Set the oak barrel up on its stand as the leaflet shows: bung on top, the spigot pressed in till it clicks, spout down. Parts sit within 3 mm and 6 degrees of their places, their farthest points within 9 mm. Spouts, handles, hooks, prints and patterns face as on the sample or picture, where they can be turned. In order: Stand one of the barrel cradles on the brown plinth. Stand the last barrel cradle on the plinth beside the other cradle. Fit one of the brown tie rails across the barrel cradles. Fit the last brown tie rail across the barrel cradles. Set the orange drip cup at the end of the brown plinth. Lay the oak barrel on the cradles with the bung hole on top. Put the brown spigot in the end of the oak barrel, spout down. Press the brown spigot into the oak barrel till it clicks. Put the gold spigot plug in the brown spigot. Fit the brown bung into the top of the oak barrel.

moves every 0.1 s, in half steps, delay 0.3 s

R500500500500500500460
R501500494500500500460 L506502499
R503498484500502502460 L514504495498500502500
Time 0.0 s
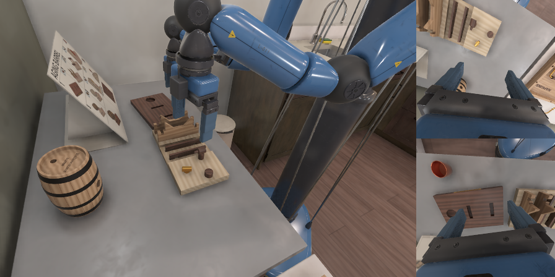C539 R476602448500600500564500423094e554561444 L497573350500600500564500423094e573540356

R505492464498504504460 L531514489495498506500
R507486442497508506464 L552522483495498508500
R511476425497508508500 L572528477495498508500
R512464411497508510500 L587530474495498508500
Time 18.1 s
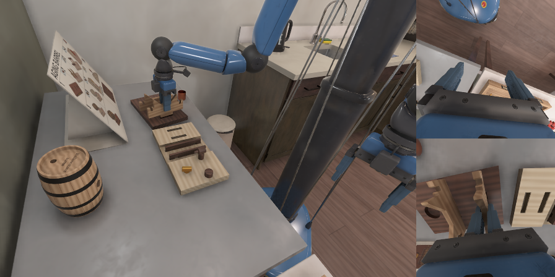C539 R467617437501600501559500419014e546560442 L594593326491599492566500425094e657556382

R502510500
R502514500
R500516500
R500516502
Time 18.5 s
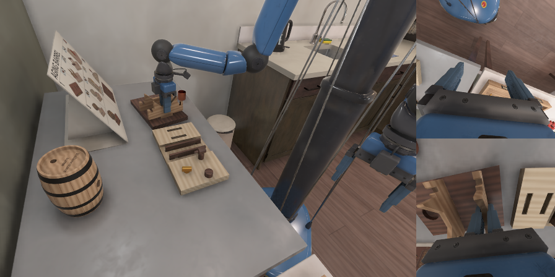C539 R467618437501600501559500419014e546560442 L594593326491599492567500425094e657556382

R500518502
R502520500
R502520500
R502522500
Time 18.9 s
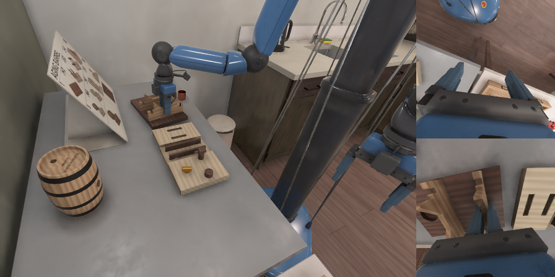C539 R467620437501600501559500419014e546560442 L594593326491599492567500425094e657556382

hold
hold
R502512500
R502502500500500498522
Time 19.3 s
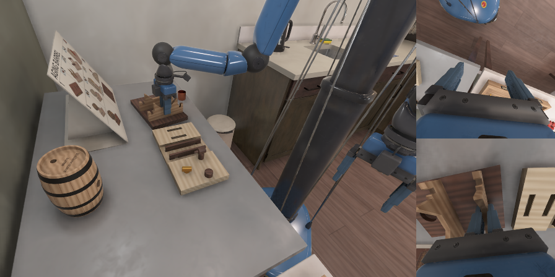C539 R467620437500600501559501419014e546560442 L595593326491599492566500425094e657556382

R502500500
hold
hold
hold
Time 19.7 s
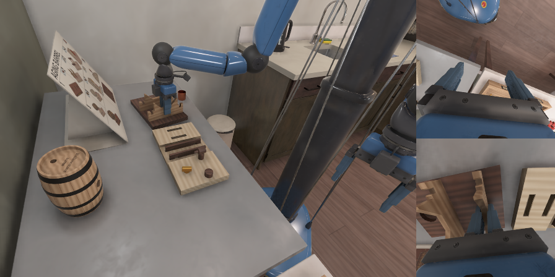C539 R467620437500600501559500419014e547561442 L594593326491599492567500425094e657556382

hold
R498498502
R498492502
R500482500
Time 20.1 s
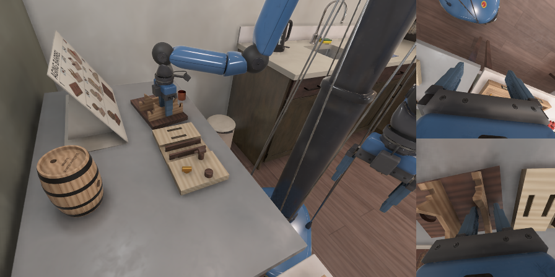C539 R467620437501600501559500419036e546560442 L594593326491599492567500425094e657556382

R502466500
R500450500
R498434498500500502500
R499424492500502504485
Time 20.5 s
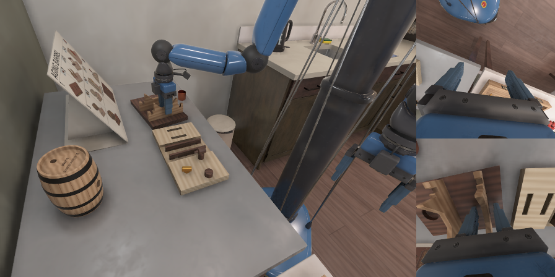C539 R467616437501600501559500419036e546560442 L594593326491599492567500425094e657556382

R500420480499504508500
R503420468499506512500
R511432449499508514500
R520452434499510514500
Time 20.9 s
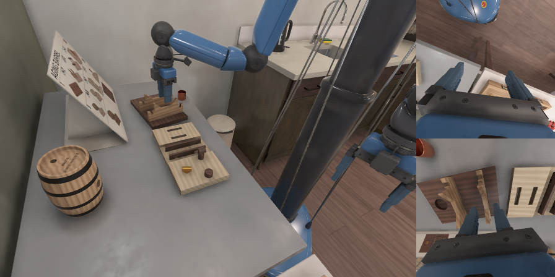C539 R467600435497600501558502419036e546560442 L594593326491599492567500425094e657556382

R531484421497510508500
R540514417494508499500
R546542420495506493500
R547560426497504490500
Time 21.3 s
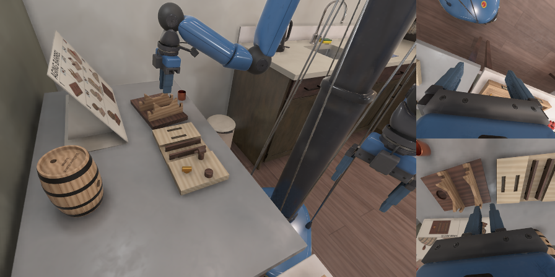C539 R470590423488599501553507415021e549561440 L594593326491599492567500425094e657556382

R549568430499504488500
R546570436499504488500
R541564444501504490500
R534554453501504492500
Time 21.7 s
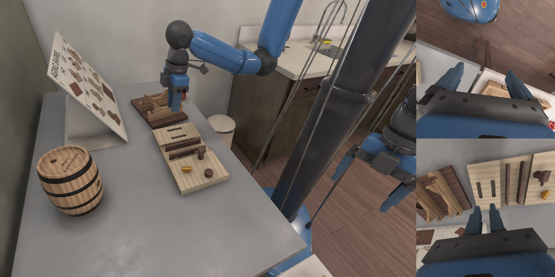C539 R481601404494600499549502413021e554561439 L594593326491599492566500425094e657556382

R523538466500504496500
R512522481
R505508492
R500502498
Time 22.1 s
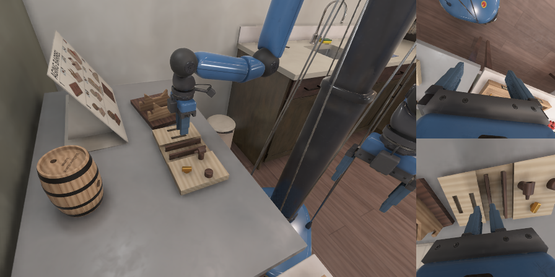C539 R489613394500600500546500411021e555561438 L594593326491599492566500425094e657556382

hold
hold
R500506500
R500514500
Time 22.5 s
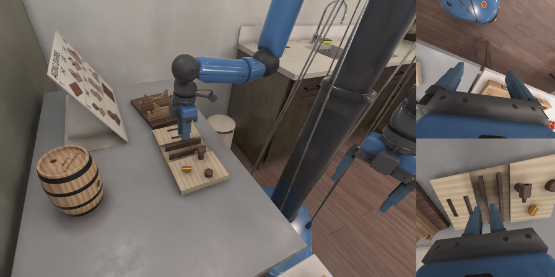C539 R489615393500600500546500411021e555561438 L594593326491599492567500425094e657556382

R500524502500502498500
R500532502
R500534500
R500532500
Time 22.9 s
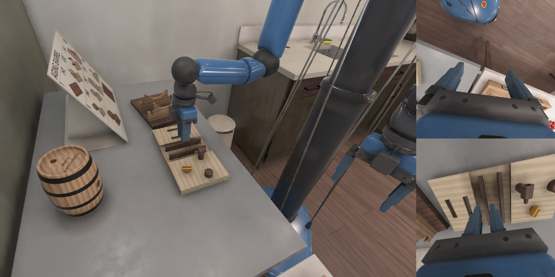C539 R489618393501600500545500411021e555561438 L594593326491599492567500425094e657556382

R500522500
R500512500
hold
hold
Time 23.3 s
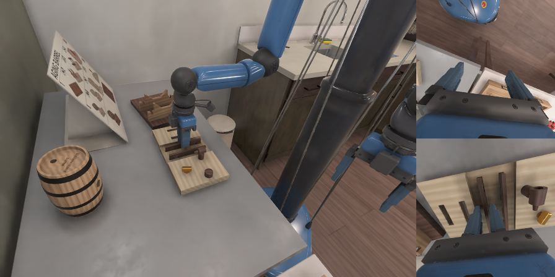C539 R489624393501600500545500411021e555561438 L594593326491599492566500425094e657556382

R500500500500500500479
hold
hold
R500498500
hold
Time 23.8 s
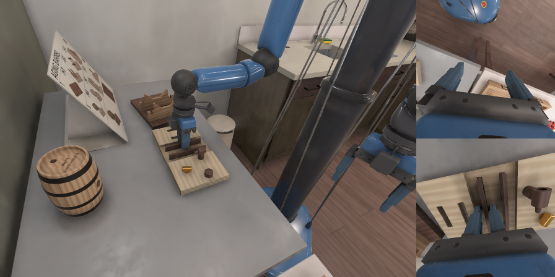C539 R489625393501600500545500411014e555561437 L594593326491599492566500425094e657556382

hold
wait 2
R500496500
R500490500
R500480500
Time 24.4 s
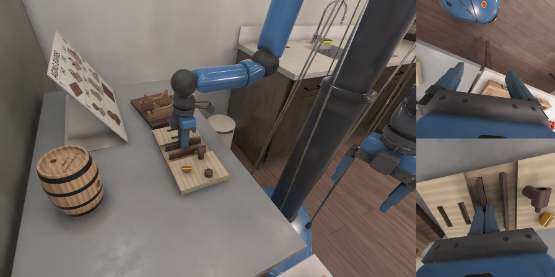C539 R489625393501600500545500411007e555561437 L594593326491599492567500425094e657556382

R500472500
R498464502500502500500
R495458506498506500500
R487454513496514502500
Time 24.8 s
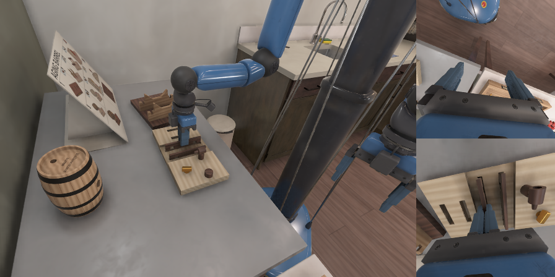C539 R489621393501600500545500411007e555561438 L594593326491599492567500425094e657556382

R478448520496520502500
R468444525496528502500
R459440528494534503500
R453436530492534503500
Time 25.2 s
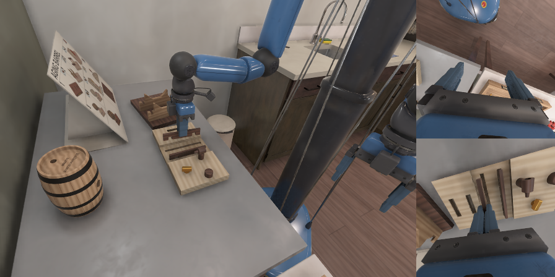C539 R486611396500600497536498407007e554561438 L594593326491599492566500425094e657556382

R447434527491534505500
R438434524493536505500
R432434520495536508500
R424440515495536508500
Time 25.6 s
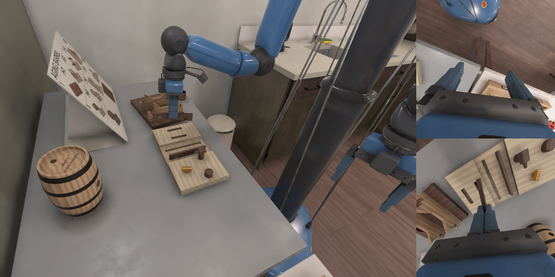C539 R476597402495600492511493401007e549561437 L594593326491599492566500425094e657556382

R420448513493536507500
R420462515493534505500
R426478519495534506500
R437496526496536504500
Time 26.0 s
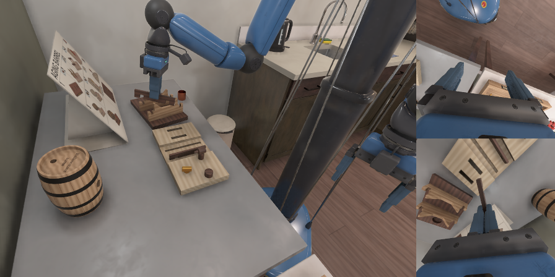C539 R460584405488599490484488402007e536558434 L594593326491599492567500425094e657556382

R451512534494536501500
R466526545494536499500
R479536552494536497500
R491542557492536495500
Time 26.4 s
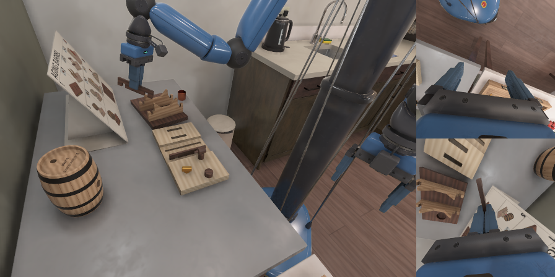C539 R446582411483598490459484410007e528554435 L594593326491599492566500425094e657556382

R500546560492534495500
R510548561492534495500
R515548558492532495500
R518548548494524497500
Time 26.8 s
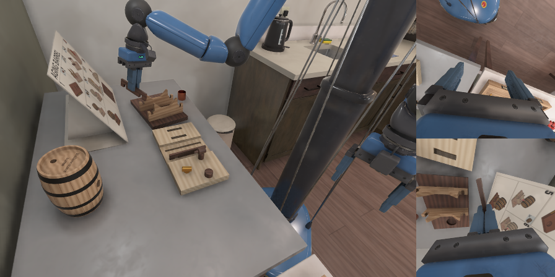C539 R443592424484598489436481426007e529555439 L594593326491599492566500425094e657556382

R517546536496516498500
R514540521498510498500
R511532511
R508524505
